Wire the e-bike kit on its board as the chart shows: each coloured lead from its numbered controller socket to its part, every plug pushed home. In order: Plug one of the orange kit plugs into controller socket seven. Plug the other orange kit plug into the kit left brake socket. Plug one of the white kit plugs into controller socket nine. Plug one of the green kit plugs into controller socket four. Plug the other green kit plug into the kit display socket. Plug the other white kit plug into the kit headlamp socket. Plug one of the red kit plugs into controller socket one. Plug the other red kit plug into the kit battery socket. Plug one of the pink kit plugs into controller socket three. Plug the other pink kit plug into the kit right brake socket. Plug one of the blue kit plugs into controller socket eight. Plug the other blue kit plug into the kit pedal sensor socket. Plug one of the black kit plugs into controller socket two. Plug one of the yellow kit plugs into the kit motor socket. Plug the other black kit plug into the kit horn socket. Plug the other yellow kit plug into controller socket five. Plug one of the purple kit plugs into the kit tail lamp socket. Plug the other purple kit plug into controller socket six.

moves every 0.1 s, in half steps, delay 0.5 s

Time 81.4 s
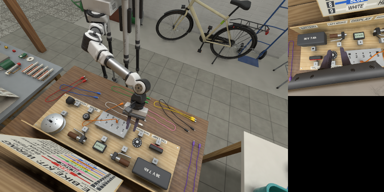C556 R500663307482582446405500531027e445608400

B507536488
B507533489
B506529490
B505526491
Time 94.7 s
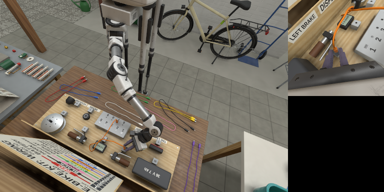C556 R493699297434571475465500594019e475630376

R508428512513528452508
R507458534511528449500
R509482559507528448500
R506498575505528448500
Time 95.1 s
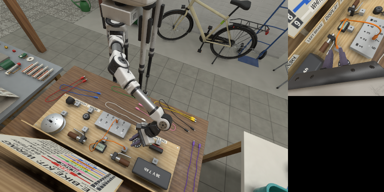C556 R500678299440578481471501596019e476619378

R505498579503526448500
R505500579502526447500
R505500579500526447500
R503500577496526446500
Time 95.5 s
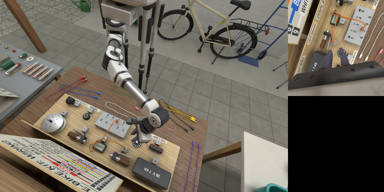C556 R502668305468595496489501599027e464612378

R504500575494526445500
R504500575492524445500
R504502575490524444500
R504506573487524446500
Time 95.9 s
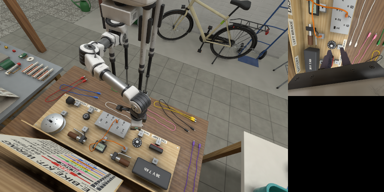C556 R503667320502600499508501600027e435610384

R503514570485524448500
R502526566483522447500
R501540560481522449500
R501560551481520455500
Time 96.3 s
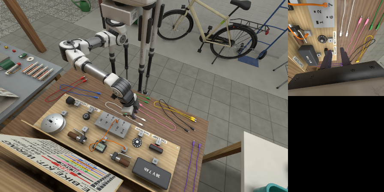C556 R503666335537592489525501597027e409617397

R501580541484516464500
R503596525490508479500
R501602513
R501590504
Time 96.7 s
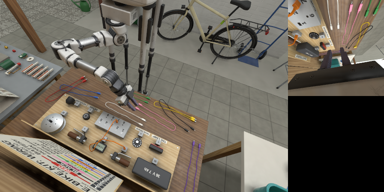C556 R503670347563572470542501591027e390633415

R500568502500500500500
R500536500
hold
hold
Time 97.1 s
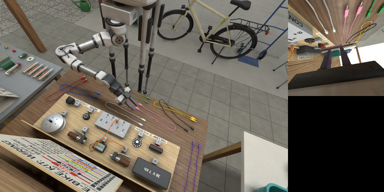C556 R503688353571557460549500587027e385652426

hold
R514504491502500498500
R533510481502498498500
R556518469
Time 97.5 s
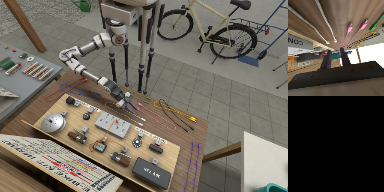C556 R503697353572557460549500587027e386657428

R565528465500498500500
R558544470
R540554478
R519548488500500500500
R507532495
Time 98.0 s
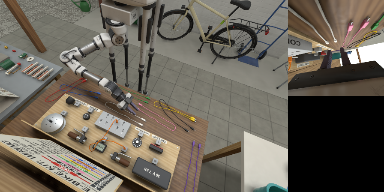C556 R507698351572557461548499588027e390660421

R502522500
R500516502
hold
hold
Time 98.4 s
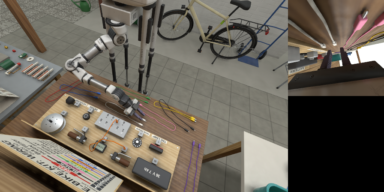C556 R518707345572557462547499588027e398667415

hold
R500504500500500502473
hold
hold
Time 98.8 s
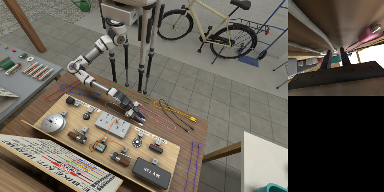C556 R518711345573557462547499588027e399669415

hold
hold
hold
hold
hold
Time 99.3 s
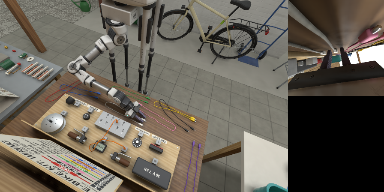C556 R519711345573557462547499588021e399669415

R500476498e495482493
R502444500498500502500e492466488
R504402501
R502378500
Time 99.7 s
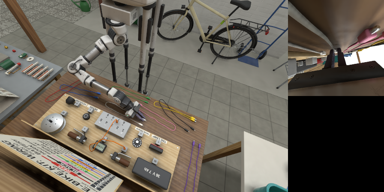C556 R518711345573557462547499588011e399669415

R500366498
R500366500
R496366499502500502500
R488372497504498509500
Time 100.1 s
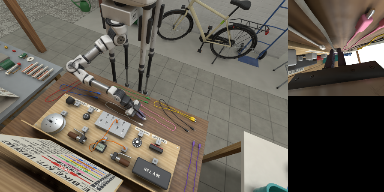C556 R519701345572557461547500588011e397663413

R472394496513494525500
R456420494521490542500
R438446494526488551500
R425466496525488555500
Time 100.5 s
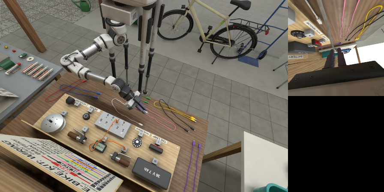C556 R518674345572558461547500588011e395648409

R415486495525488555500
R411496495522488556500
R409506494522488558500
R407508494520488560500
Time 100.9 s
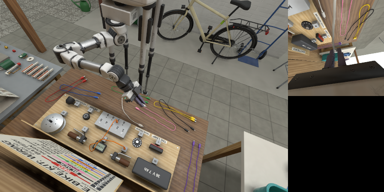C556 R510657345557578473542500591011e399625405

R405508495518488559500
R405508495518488559500
R405514495516488559500
R407522496515488561500
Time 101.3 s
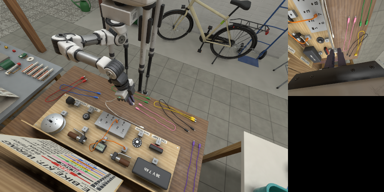C556 R494655344526596491533500594011e405610402

R411536497513488560500
R419554496512488558500
R437586498510490549500
R455610498506492536500
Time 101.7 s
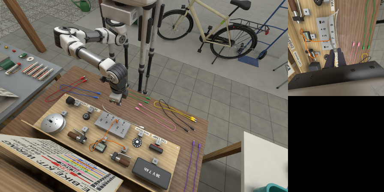C556 R476656344487599503525500597011e413600400

R476622499502496519500
R490614500
R498594502
R500568500500500500500
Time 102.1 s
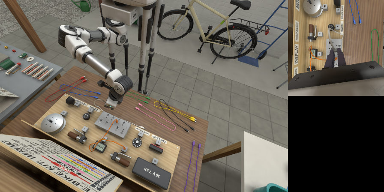C556 R460666343451587509517500599011e420599395

R500536500
R500512500
hold
R500500500
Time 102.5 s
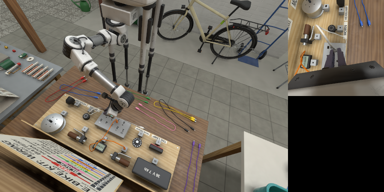C556 R457689343443582509515500599011e422610390

hold
R498504500
R498510500
R498514500
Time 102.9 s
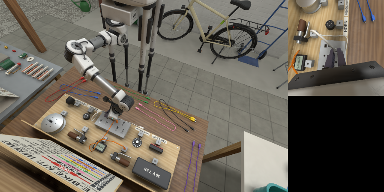C556 R457693343443582509516500599011e423612389

R500512500
R500512500
R500512500
R500514500500500498500
R500514500
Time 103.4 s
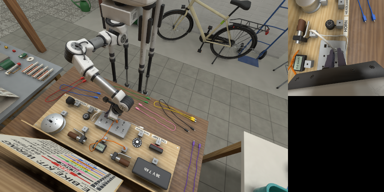C556 R457695343443582509516500599011e422613389

R500514500
R500512500
hold
hold
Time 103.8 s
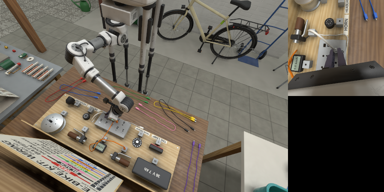C556 R457697343444582509516500599011e423615388

R500514500
R500518500
R500522500
R500526500
R500520500
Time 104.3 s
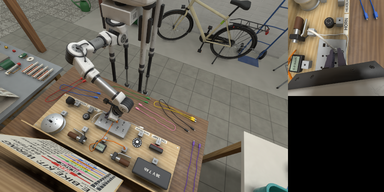C556 R457698343443582509516500599011e423615388

hold
hold
R500512500
R502504500499500496510
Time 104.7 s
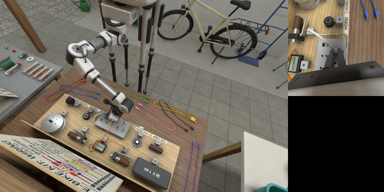C556 R457699343443582509516500599011e423616387

R502502500499500496508
hold
R500500500500500498500
R502496498
R511476496500500502500
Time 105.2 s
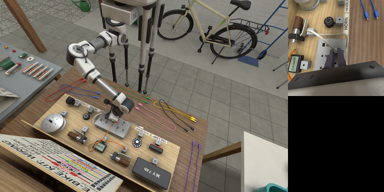C556 R457699343443581509516500599011e423616387

R524448495
R532410495500500502500
R532384495
R523376497
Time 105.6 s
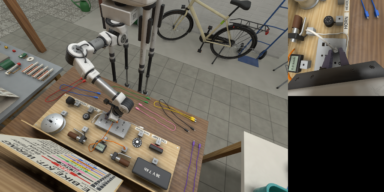C556 R457699343444582509516500599019e423616388

R515384499500500500508
R506408499
R502432498
R500466500
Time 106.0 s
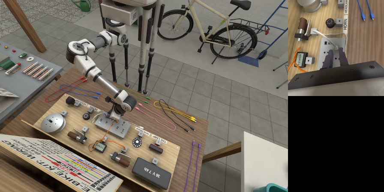C556 R462687342443582509516500599019e426608388

R500488500
hold
hold
hold
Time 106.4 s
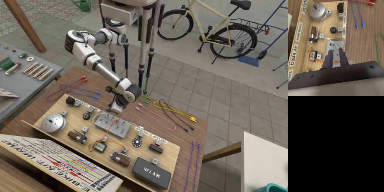C556 R465665342443582508515501599027e428598392

R500500500
hold
hold
B496500500
B485500500
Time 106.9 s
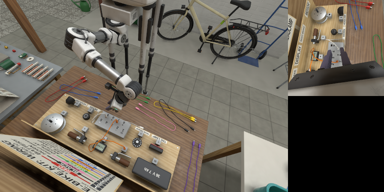C556 R465662342443582509515500599027e428597392

B469500500
B453500500
B443500501
B440500501
B443501501
B451501500
B464501500
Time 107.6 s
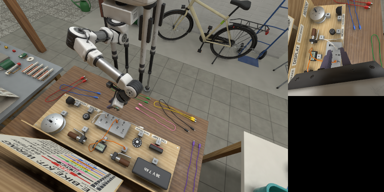C556 R468663348443582509516500599027e432597401

B482500500
hold
hold
hold
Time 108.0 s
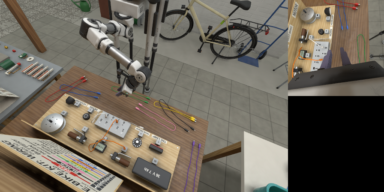C556 R478662370443582508515500599027e442597422

hold
hold
hold
R518490510500502492500
